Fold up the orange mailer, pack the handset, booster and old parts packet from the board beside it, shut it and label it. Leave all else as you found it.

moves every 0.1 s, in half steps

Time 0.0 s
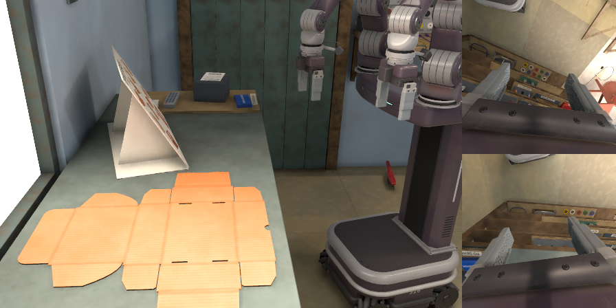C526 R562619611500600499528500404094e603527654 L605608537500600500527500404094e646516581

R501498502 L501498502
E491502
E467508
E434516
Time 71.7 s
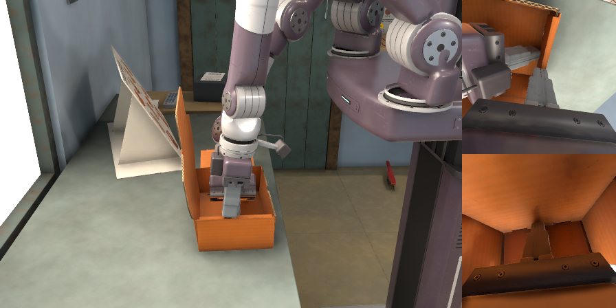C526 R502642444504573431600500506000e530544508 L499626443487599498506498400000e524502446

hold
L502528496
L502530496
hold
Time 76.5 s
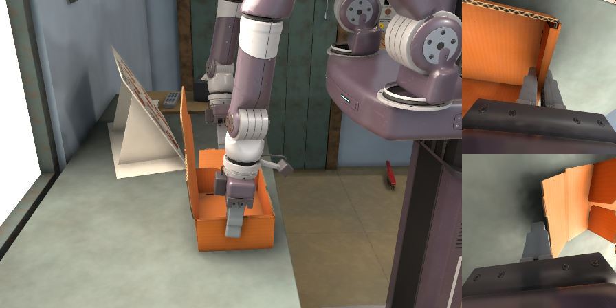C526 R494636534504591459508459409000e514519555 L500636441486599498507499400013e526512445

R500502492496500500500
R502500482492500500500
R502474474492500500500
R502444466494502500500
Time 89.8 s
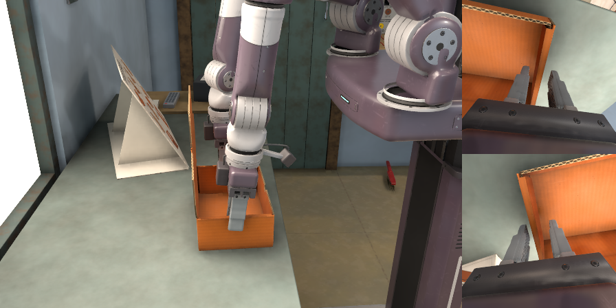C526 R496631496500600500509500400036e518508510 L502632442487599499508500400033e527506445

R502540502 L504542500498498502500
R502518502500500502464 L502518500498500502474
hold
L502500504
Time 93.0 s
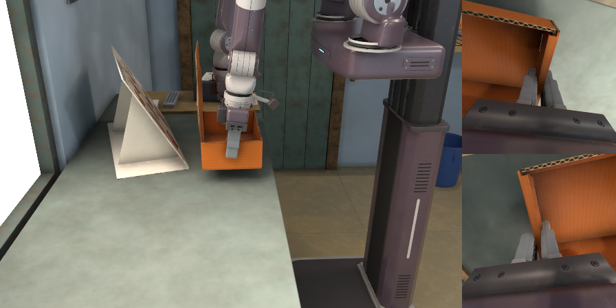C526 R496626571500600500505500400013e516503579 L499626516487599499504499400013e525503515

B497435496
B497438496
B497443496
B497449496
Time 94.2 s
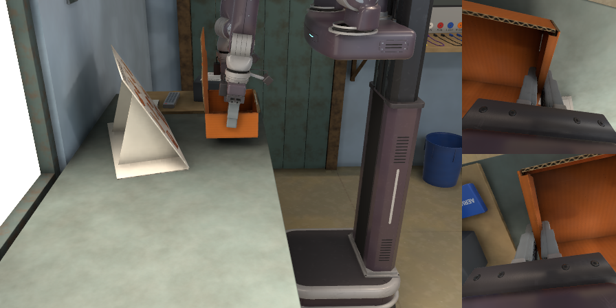C526 R496626617499600500503500400013e516503629 L499627563487599499502500400013e525503565

hold
hold
R500498506 L499498512
R491506528500500498500 L490506535
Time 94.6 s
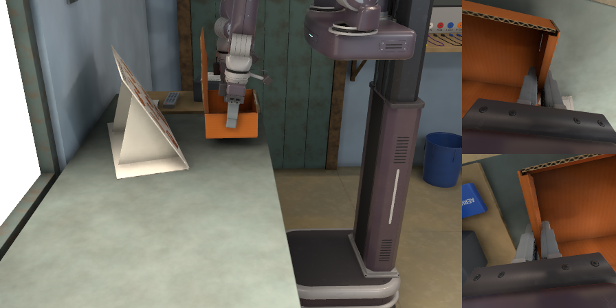C526 R496626619500600500503500400013e516503629 L498627564487599499502500400013e524503565

R483518551 L481516555500498502500
R483530549 L479528553
R490536535 L484536539
R497532516 L493532520
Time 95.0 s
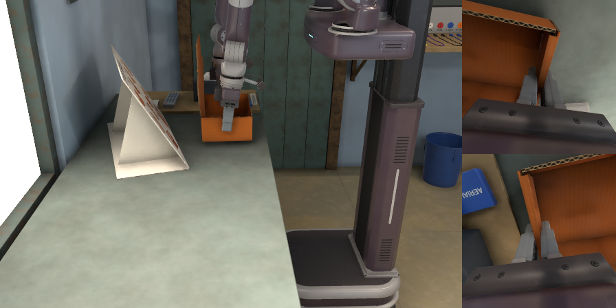C526 R492633628500600500503500400013e511509636 L495634573487599499503499400013e520509573

R502520502 L498520506
R504508498 L500508502
hold
L498498504500500502500
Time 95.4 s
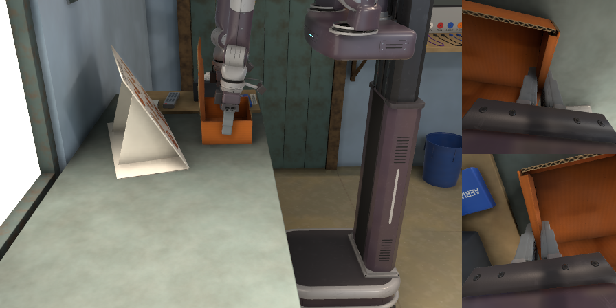C526 R492635628499600500503500400013e510511636 L495636573486599499503500400013e521512573

R502500500
hold
R502500498500500498521 L500498502500500502521
hold
hold
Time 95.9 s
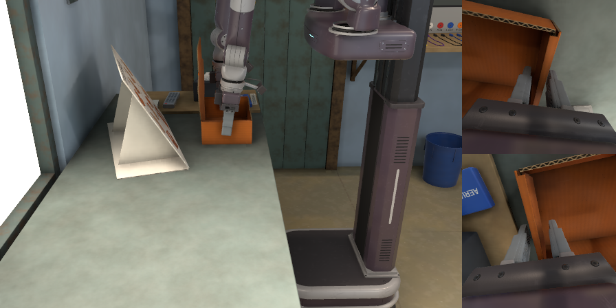C526 R492636628500600500503500400034e510512636 L494636574486599500502500400034e521512573

hold
R504488502 L502492502
R502446502 L506460502
R501404510500498500500 L512426501
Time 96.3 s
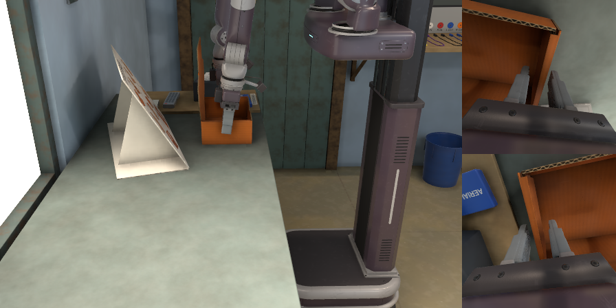C526 R492631628500600500503500400034e511507636 L495633574485599500502500400034e522509573

R506408538500488500503 L516416499498508500503
R512436569500478500506 L518424497496520502507
R511464600500470502500 L516440493494534502500
R510482616500464502504 L513452487492548504506
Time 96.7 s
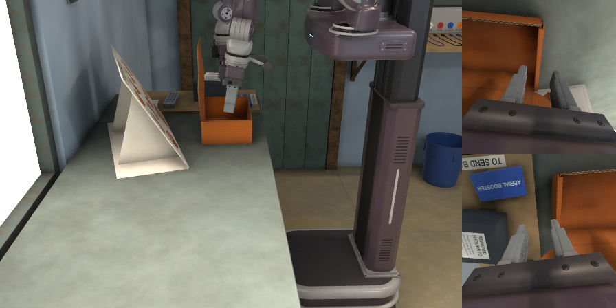C526 R493616638499600499514500401040e515493648 L497618573484599499492498400041e527493573

R498492612500460502500 L515462481488558507500
R479494595502456502504 L517466479486562507507
R439498563502446504500 L515468479484564509500
R402504531504436504504 L513470477482564509507
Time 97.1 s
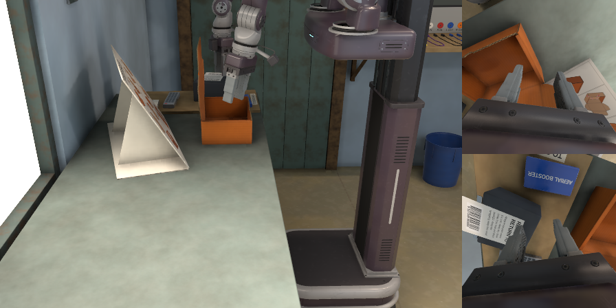C526 R490615661498600499545500411048e513493663 L500609569478598499450488414054e539488570

R383506518504430504500 L513470477481562511500
R384506512504432504500 L513472479481556513500
R430502508502458504500 L509482487489534511500
R478498505
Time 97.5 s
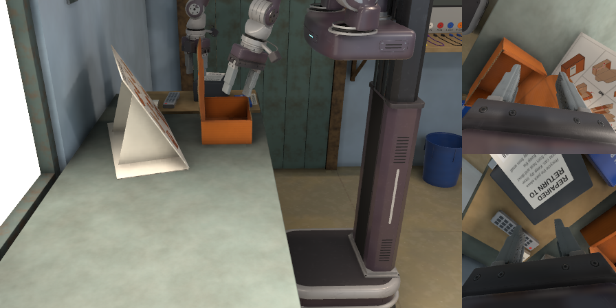C526 R465616664496600499583503444052e507502665 L503603565467594497420471448061e553487568

R498498502500498502500
hold
L500500502
R500498500 Le494498500
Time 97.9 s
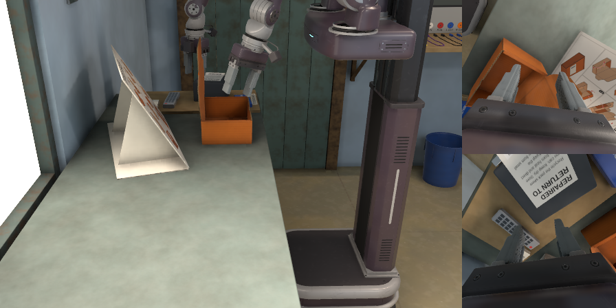C526 R465616664496600499583503445052e507503665 L503603565467594497420471448061e553487568

Le496500500
Le498500500
Le496500500
Re500500500 L500498500e438474495
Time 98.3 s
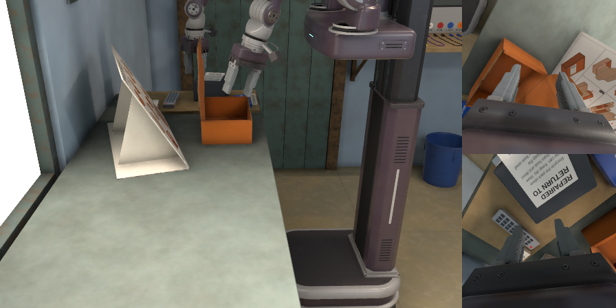C526 R465616664496600499583503445052e507502665 L503603565467595497420471448061e552486568

R496500500500496500503e502502500 L502496500500504502507e424468494
R452504505502472502500 L504486500493520510500e462476494
R404506509504444502504 L509474487481538521507e514482495
R386504512504432502500 L513464479472544530500e530484494
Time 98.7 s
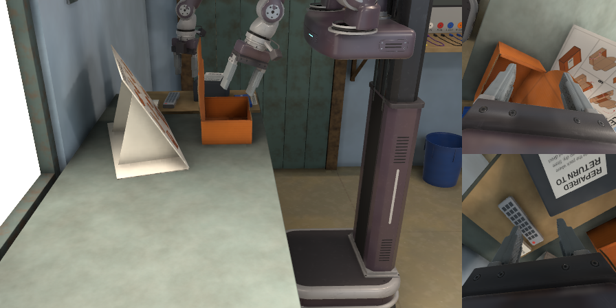C526 R454617665495600500593504464059e504510665 L503600563459591495416461463075e545480567

R388504512502434504500 L515466481470542530500e520488493
R422502508502454504500 L509476487477528521500e506496494
R470502504502480504500 L504490494
hold
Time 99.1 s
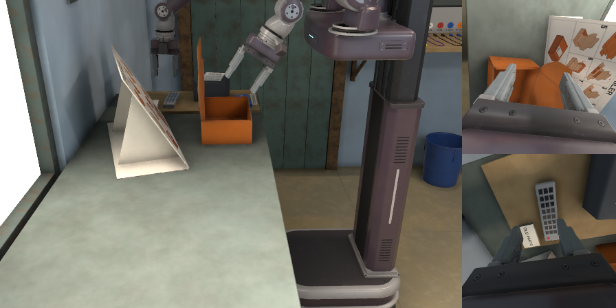C526 R437618667495600500600505497059e501527666 L505595560445583492418444488075e548479566

hold
R502496498
hold
hold
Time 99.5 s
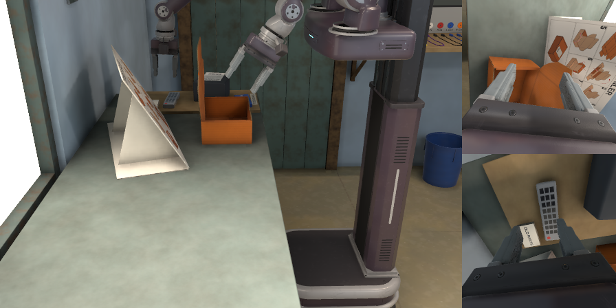C526 R437618666493600500600507498059e501526666 L505595560445583492418444488075e548479566

L504498498
hold
L504500498
hold
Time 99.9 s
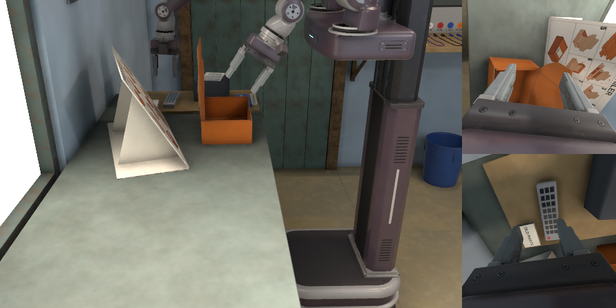C526 R437618666493600500600507498059e501526666 L506595560445583492418444488075e548479566

L502498500
R504502500
R523524487498502496500
R541554472498504494500
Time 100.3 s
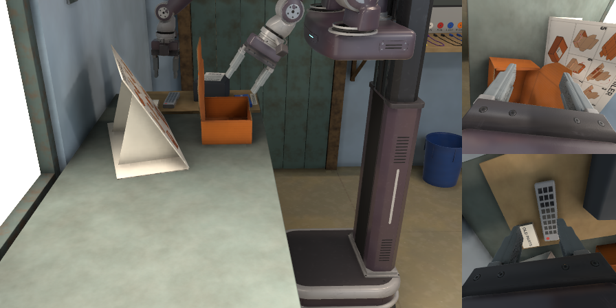C526 R438619666494600500600506497059e501527666 L506595560445583492418444488075e548479566

R531576476500502496500
R514586491
R502570500
R500544502500500500500
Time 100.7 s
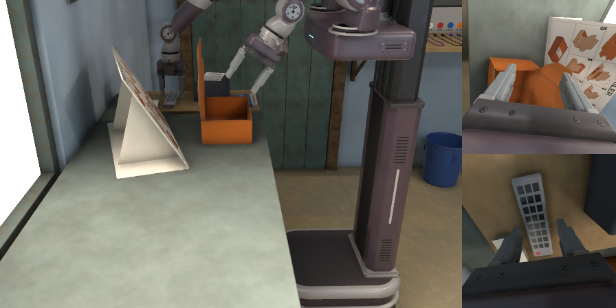C526 R443637662497600500600503496059e501540664 L506595560445583492418444488075e548479566

R500524502
R502514500500500502495
R500506500
R498500500500500500495
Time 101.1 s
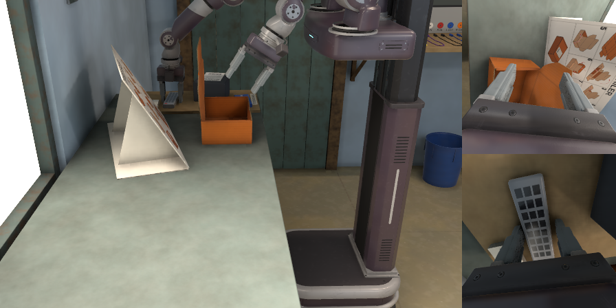C526 R442642662497600500600503496054e501545664 L506595560445583492418444488075e548479566

R498498500500500500495
R500500500500500500495
R504498500500500500496
R504498500500500500495
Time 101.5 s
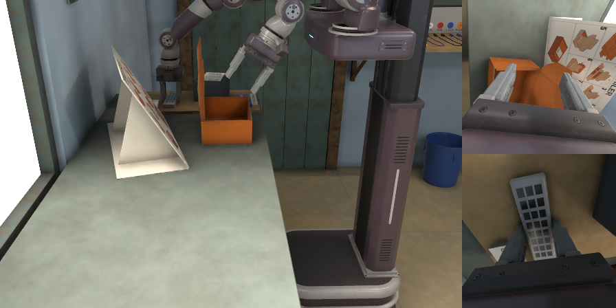C526 R442642662497600500600503496045e502546664 L506595560445583492418444488075e548479566

R502498500500500500495
R502498500500500500495
hold
R502498500500500502495
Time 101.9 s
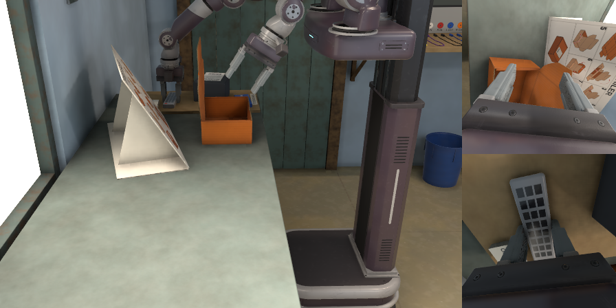C526 R442642662497600500600503496041e502547664 L506595560445583492418444488075e548479566

hold
R504498500500500500500
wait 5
R502498502
hold
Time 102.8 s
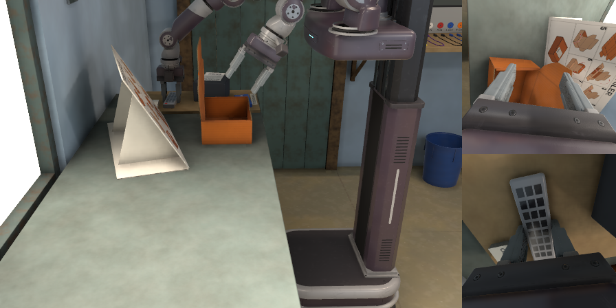C526 R442642662497600500600503496041e501546664 L506595560445583492418444488075e548479566

hold
hold
R500444500
R500390500
R504368500
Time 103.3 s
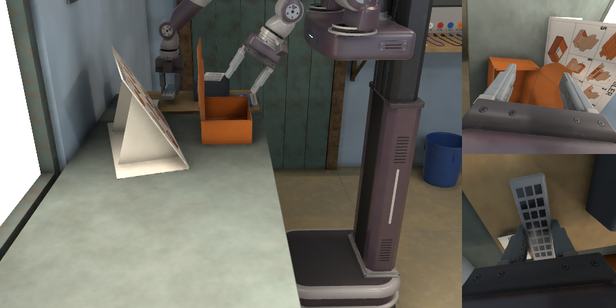C526 R441630663496600500600504496041e501533664 L505595560445583492418444488075e548479566

R508376500
R528400499500504498500
R556430499500508500500
R590464499502510500500
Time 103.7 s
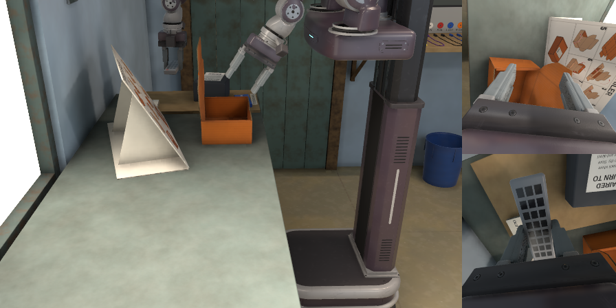C526 R447609662495600500600505493041e505509664 L506595560445583492418444488075e548479566

R618494498502512500500
R628506495502514502500
R630506495502514502500
R628506497502514500500
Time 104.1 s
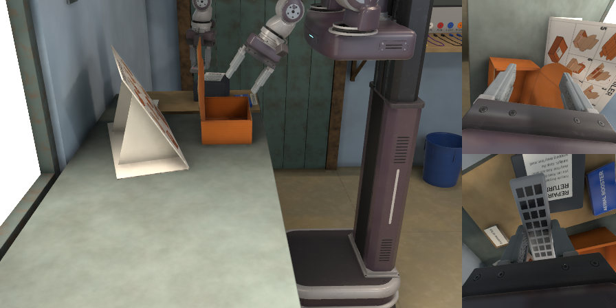C526 R474610662493600502598507483041e513493662 L506595560445583492418444488075e548479566

R622508492502512500500
R594508467500504502500
R563508437500494502500e513494449
R529510406500484502500e508504427
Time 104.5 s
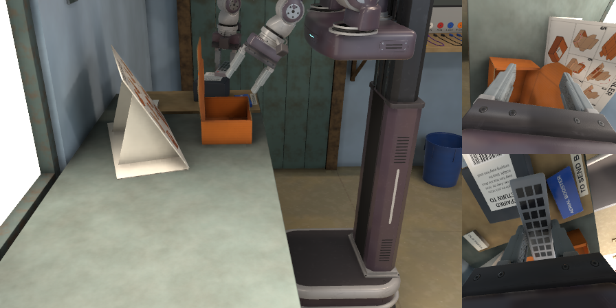C526 R492611657491600503597509479041e518488656 L506595560445583491418444488075e548479566

R504510384500480504500
R495510376500480504500
R495510376498480504500
R494512378496484504500
